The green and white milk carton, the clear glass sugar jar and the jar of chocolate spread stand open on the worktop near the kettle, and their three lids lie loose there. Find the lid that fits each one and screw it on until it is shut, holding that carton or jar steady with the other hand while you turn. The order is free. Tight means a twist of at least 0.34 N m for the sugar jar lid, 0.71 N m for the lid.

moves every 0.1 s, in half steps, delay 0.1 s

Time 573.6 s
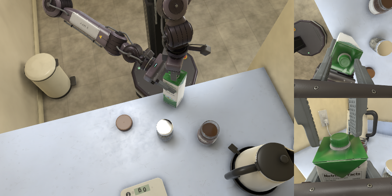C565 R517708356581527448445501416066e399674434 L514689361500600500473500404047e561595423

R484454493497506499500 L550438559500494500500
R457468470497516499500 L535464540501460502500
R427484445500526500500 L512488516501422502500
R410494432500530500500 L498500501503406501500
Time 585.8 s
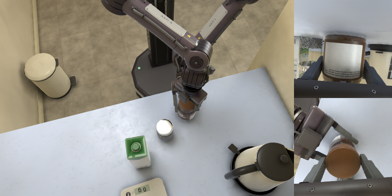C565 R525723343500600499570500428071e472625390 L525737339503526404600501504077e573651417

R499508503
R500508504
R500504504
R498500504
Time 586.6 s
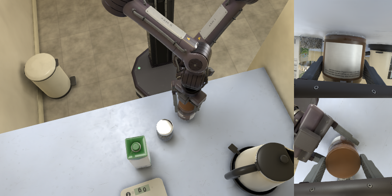C565 R525726343500600499570499428071e472627390 L525737339503526403600501504077e573651417

R499500503500594500500
R498502504500610500500
R498502504500610500500
R498502504500610500500
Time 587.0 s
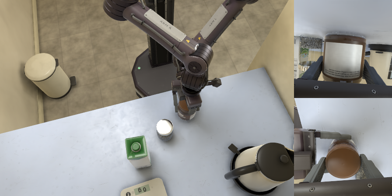C565 R525726343500600500511499401071e472631390 L525737339503526404600500503077e573651416

R498502504500612500500e511520503
R498502504500612500500e511510503
R498502504500610500500e508506502 Le498504501
R498502504500610500500e511508503
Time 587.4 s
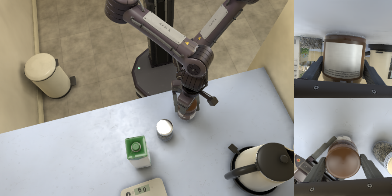C565 R525726343500600500426499433071e472634390 L525737339503526403600500503077e573651416

R496502505499610498500e508506502
R496502505500610500500e508508502
R496502505499610498500e508506502
R497502506498610501500e508506502
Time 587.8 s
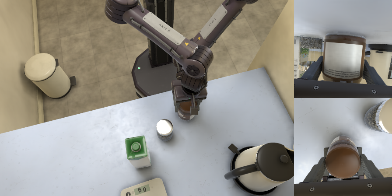C565 R525726343500600500400500510071e472635389 L525737339503526403600500503077e572651416

R498502504500612500500
R499502505500610500500e508508502
R499502505497610499500e505498501 Le500502500
R499502505497610499500e504502502
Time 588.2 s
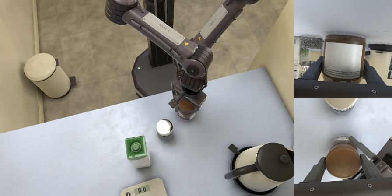C565 R525726343500600500441500581071e471635389 L525737339503526403600500503077e573651416

R498502504499612498500e507502500
R497502506500612500500e511506503 L499498503500500500500
R499502505500606500500e511506503
R499502505500580500500
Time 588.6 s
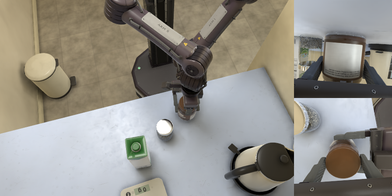C565 R525726343500600500511500599071e471634389 L525737339503526403600500503077e572651416

R499502505498554501500
R499502505498542501500e509502504
R499502505500540500500
R499502505500542500500e511500503
